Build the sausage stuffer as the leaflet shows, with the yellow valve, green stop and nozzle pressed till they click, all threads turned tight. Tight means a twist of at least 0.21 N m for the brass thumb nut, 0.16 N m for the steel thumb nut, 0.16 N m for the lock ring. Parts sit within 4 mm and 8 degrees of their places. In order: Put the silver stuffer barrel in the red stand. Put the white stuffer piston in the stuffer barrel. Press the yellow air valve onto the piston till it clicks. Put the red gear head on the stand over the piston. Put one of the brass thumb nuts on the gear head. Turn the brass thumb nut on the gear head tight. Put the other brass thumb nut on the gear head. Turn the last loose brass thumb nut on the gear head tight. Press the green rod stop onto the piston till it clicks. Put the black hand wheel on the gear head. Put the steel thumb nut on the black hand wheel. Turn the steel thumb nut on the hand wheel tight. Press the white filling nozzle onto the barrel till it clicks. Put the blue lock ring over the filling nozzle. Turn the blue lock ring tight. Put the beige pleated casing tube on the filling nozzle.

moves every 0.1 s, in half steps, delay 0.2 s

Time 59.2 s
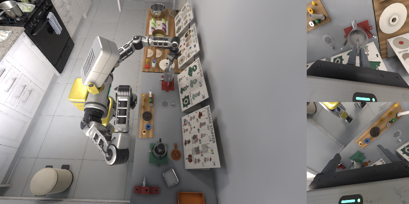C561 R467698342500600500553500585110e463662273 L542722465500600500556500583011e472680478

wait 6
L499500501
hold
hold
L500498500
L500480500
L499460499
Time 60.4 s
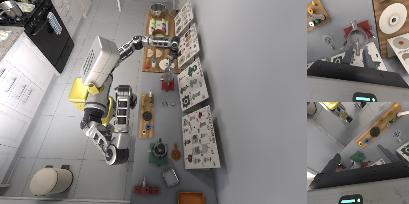C561 R467698342500600500553500585110e463662273 L542722465500600500556500583030e472680478

L489452500500504500500
L473458505497508500500
L447474513494512500500
L423494515494516500500
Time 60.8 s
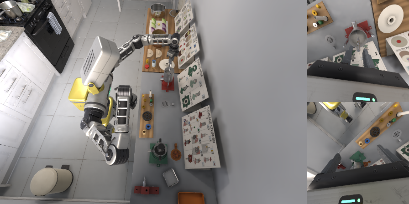C561 R467698342500600500553500585110e463662273 L540714465500600500558500582030e472677478

L411510507492520500500
L409522494492524500500e427524557
L413546473490530499500e429528549
L418566450487536499500e435534540
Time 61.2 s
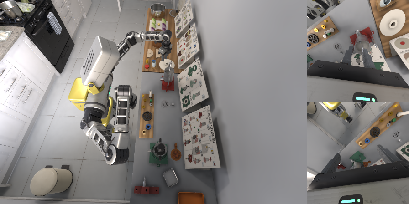C561 R467698343500600500553500585110e463662273 L524713467500600495568504573030e460680489

L426578436484540499500
L434584427484540496500
L441586423484542493500
L445588421483542492500
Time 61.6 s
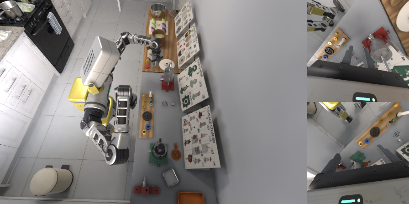C561 R467698342500600500553500585110e463662273 L505729455500599485587507549030e444688499

L447588420483540492500
L447588420484538493500
L448588421486536492500
L450586422487532490500
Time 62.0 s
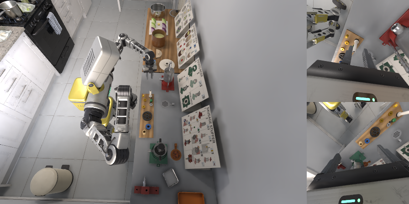C561 R467698342500600500553500585110e463662273 L495746440500597475597506523030e440692501

L455578431488524492500e521514492
L463570443491518495500
L476558464496512496500
L487548485
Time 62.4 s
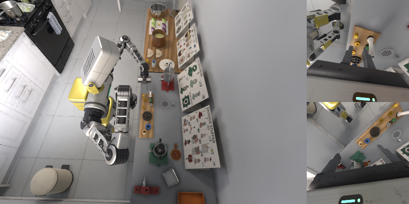C561 R467698342500600500553500585110e463662273 L485764424499594467600501502030e443696500

L496528496499502499500
hold
hold
hold
